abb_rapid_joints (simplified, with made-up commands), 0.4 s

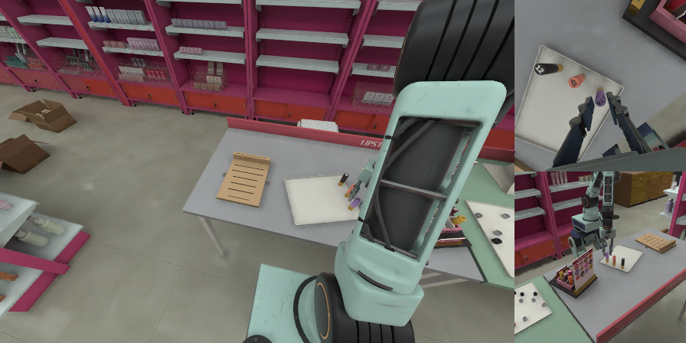R joints -6 29 -33 120 25 38 -14, 416 -155 80, 0 -1 -100, -49 -87 0, 31. Torso joints 362. Base. Camera -5 152 673, 62 14 -77, 22 -98 0
MoveAbsJ [-5.9,29.2,-32.7,119.5,25.1,37.6,-14.1], v10, fine, tool0;
g_MoveTo 30.6;
Set_torso [361.7];
Set_base [0.0,0.0,0.0];

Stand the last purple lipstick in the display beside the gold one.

MoveAbsJ [-6.0,29.2,-32.7,119.5,25.0,37.7,-14.1], v10, fine, tool0;
g_MoveTo 0.0;
